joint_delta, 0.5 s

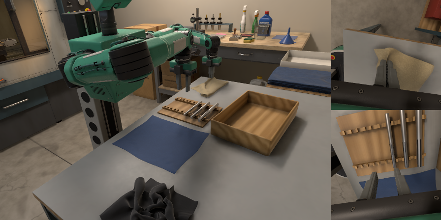R joints 106 18 -92 116 -76 87 16, 420 15 138, 0 0 -100, 99 -15 0, 34. L joints 77 93 -80 124 88 -86 -65, 401 477 35, 1 0 -100, 99 -11 1, 2. Torso joints 502. Base. Camera 799 -794 514, -45 76 -48, 87 48 -6

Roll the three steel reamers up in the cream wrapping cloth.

R500499500499500500501500 L499493501500499499507499 B498503500
